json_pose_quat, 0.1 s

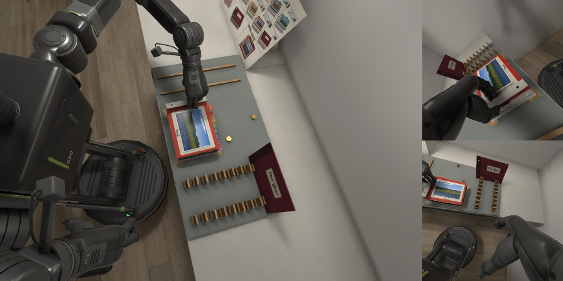R 251 -189 1104, -42 22 -88, 90 -1 -44, 96, tips 15 -12 123, 23 106 124, 6 106 125, -10 40 66, -22 39 60. L 385 235 885, 0 -2 -100, -32 95 -2, 16, tips 15 -32 124, 24 -63 125, 7 -63 125, -10 -42 57, -22 -41 52. Base. Camera 426 -155 1592, 6 33 -94, 99 8 9
{"right": {"position": [0.251, -0.189, 1.104], "rotation": [0.233, -0.707, -0.662, 0.082], "gripper": 0.096, "thumb": [0.015, -0.012, 0.123], "index": [0.023, 0.106, 0.124], "middle": [0.006, 0.106, 0.125], "ring": [-0.010, 0.040, 0.066], "little": [-0.022, 0.039, 0.060]}, "left": {"position": [0.385, 0.235, 0.885], "rotation": [0.000, 0.163, -0.987, 0.008], "gripper": 0.016, "thumb": [0.015, -0.032, 0.124], "index": [0.024, -0.063, 0.125], "middle": [0.007, -0.063, 0.125], "ring": [-0.010, -0.042, 0.057], "little": [-0.022, -0.041, 0.052]}, "base": [0.000, 0.000, 0.000]}

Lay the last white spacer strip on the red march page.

{"right": {"middle": [0.005, 0.106, 0.125], "ring": [-0.010, 0.040, 0.067], "little": [-0.021, 0.038, 0.060]}, "left": {"position": [0.385, 0.235, 0.881], "rotation": [0.001, 0.159, -0.987, 0.008], "gripper": 0.001, "thumb": [0.016, -0.040, 0.122], "index": [0.023, -0.061, 0.124], "middle": [0.007, -0.059, 0.124], "ring": [-0.010, -0.042, 0.056], "little": [-0.021, -0.041, 0.052]}}
